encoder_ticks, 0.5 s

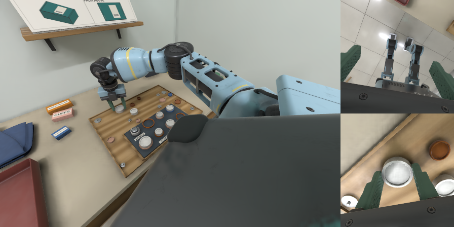R joints 127 38 -105 67 -81 80 -111, 640 -318 31, 1 1 -100, -67 -75 -1, 46. L joints 157 34 -78 115 130 -104 88, 345 122 320, 0 0 -100, 0 -100 0, 110. Torso joints 333. Base. Head -60 45. Camera 179 -70 436, 36 -61 -71, -86 -51 0
3498,2482,850,2809,1129,2959,786,46,3830,2438,1156,3351,3527,866,3054,110,333,0,0,2048,1371,2563

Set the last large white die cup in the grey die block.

3558,2540,865,2922,1133,3012,841,42,3830,2438,1156,3351,3528,866,3054,110,333,0,0,2048,1371,2562
